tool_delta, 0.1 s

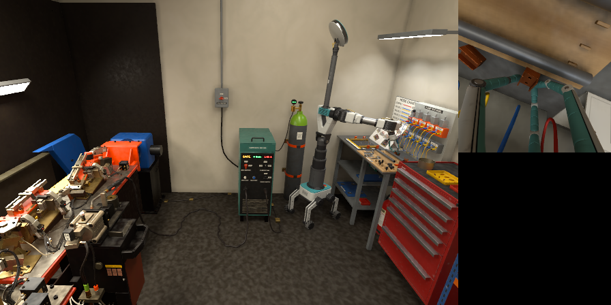R 1704 954 2466, 39 91 -11, 19 3 98, 19, tips 0 -40 199, 4 1 199, -4 2 200. Base. Camera 1830, 0 36 93, 100 0 0

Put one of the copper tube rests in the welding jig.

R497499486500500500519t500522496i471485485m529484485 B500500500
